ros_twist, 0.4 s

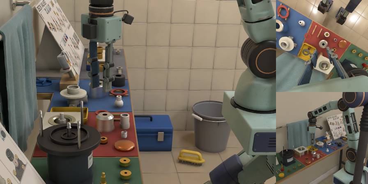R 482 27 138, 0 0 -100, -69 72 0, 36. Base. Camera 466 1103 521, -7 -93 -36, -100 7 3

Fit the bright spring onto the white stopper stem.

twist: {linear: {x: -0.136, y: 0.121, z: -0.088}, angular: {x: -0.01, y: -0.02, z: 1.21}}
gripper: {position: 0.036}
cmd_vel: {linear: {x: 0.000, y: 0.000}, angular: {z: 0.000}}
